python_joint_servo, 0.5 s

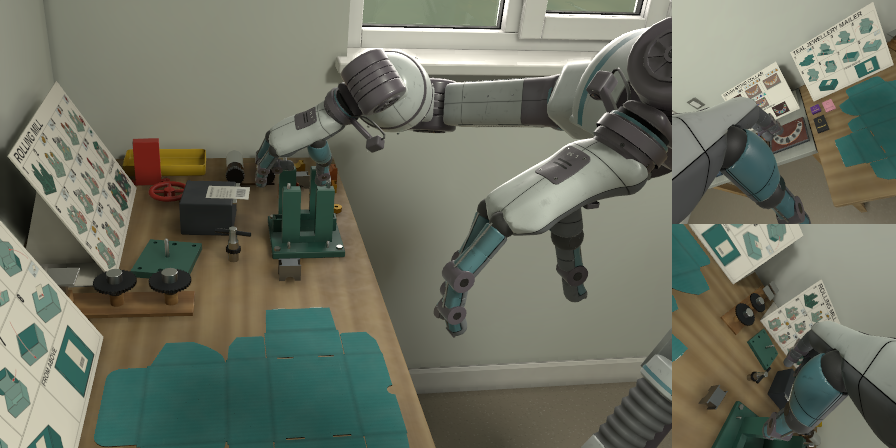R joints 61 66 -26 132 35 -110 38, 589 -445 215, -8 -45 -89, 98 -22 2, 63, tips 21 5 155, 26 113 156, 7 65 129. L joints 7 128 36 134 89 -58 72, 564 209 372, 0 0 -100, -100 0 0, 119, tips 21 13 152, 30 -130 154, 6 -130 154. Torso joints 463. Base. Camera 952 702 758, -33 -82 -47, -94 34 5
right.servo_j([1.070, 1.158, -0.454, 2.298, 0.604, -1.912, 0.666])
right.gripper.move(0.063)
right.move_thumb(0.021, 0.005, 0.155)
right.move_index(0.026, 0.113, 0.156)
right.move_middle(0.007, 0.065, 0.129)
left.servo_j([0.128, 2.237, 0.620, 2.340, 1.547, -1.006, 1.264])
left.gripper.move(0.119)
left.move_thumb(0.021, 0.013, 0.152)
left.move_index(0.030, -0.130, 0.154)
left.move_middle(0.006, -0.130, 0.154)
torso.move(0.463)
base.move(0.000, 0.000, 0.000)

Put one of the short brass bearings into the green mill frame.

right.gripper.move(0.119)
right.move_thumb(0.021, -0.013, 0.152)
right.move_index(0.033, 0.130, 0.154)
right.move_middle(0.009, 0.130, 0.154)
